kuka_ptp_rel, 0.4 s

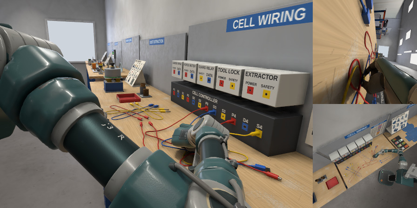R joints -13 62 5 110 97 -37 -107, 508 -306 11, 79 -5 -61, 8 100 1, 0, tips 15 39 122, 16 61 124, 7 44 67, -10 41 60, -21 40 54. Torso joints 612. Base. Camera -126 -492 339, 87 43 -25, 45 -89 1

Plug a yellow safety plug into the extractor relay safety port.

PTP_REL {A1 -5.76, A2 7.49, A3 9.63, A4 4.65, A5 -3.87, A6 2.45, A7 15.54}
SET_thumb({thumb_x -1.0, thumb_y -6.7, thumb_z 3.8})
SET_index({index_x -1.5, index_y 7.6, index_z 4.6})
SET_middle({middle_x 0.1, middle_y 0.1, middle_z -3.2})
SET_ring({ring_x 0.4, ring_y 1.0, ring_z -2.2})
SET_little({little_x -0.4, little_y 0.7, little_z -1.5})
